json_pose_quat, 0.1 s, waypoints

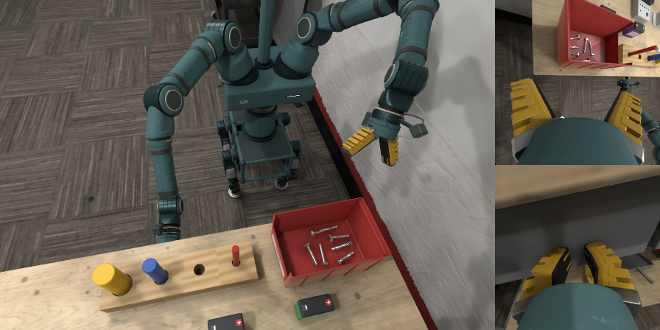R 778 -464 781, 98 -12 -15, -12 -99 0, 22. L 702 85 1099, 49 -37 -79, -14 -93 35, 87. Camera 1029 -288 1635, -56 13 -82, 19 98 2
{"right": {"position": [0.778, -0.464, 0.781], "rotation": [0.040, 0.758, -0.046, 0.650], "gripper": 0.022}, "left": {"position": [0.702, 0.085, 1.099], "rotation": [0.192, 0.945, -0.021, 0.263], "gripper": 0.087}}

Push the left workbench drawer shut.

{"right": {"position": [0.776, -0.464, 0.781], "rotation": [0.043, 0.761, -0.049, 0.645], "gripper": 0.062}, "left": {"rotation": [0.193, 0.946, -0.023, 0.260]}}
